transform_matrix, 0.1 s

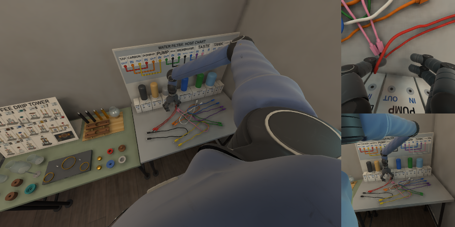R 719 -477 43, 0 0 -100, 20 98 0, 55, tips 0 -39 163, 15 38 165, -15 38 165. Base. Head -34 52. Camera 120 -52 903, 51 -35 -79, -57 -82 0
matrix: -0.979 0.203 0.003 0.719 0.203 0.979 -0.003 -0.477 -0.004 -0.003 -1.000 0.043; gripper: 0.055; thumb: 0.000 -0.039 0.163; index: 0.015 0.038 0.165; middle: -0.015 0.038 0.165
base: 0.000 0.000 0.000
head: -0.601 0.901

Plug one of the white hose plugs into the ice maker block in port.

matrix: -0.979 0.203 -0.001 0.718 0.203 0.979 -0.004 -0.477 0.000 -0.004 -1.000 0.064; thumb: 0.000 -0.040 0.163
